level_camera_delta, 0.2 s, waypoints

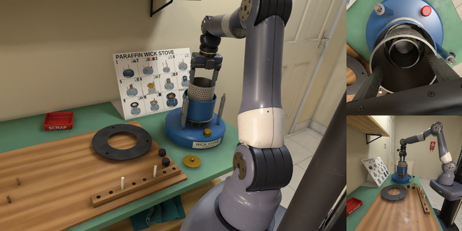R 160 411 954, -1 100 0, 98 1 20, 81. Base. Camera 650, 5 51 86, 99 -10 0

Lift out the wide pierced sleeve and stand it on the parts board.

R479438489501500499502 B500500500
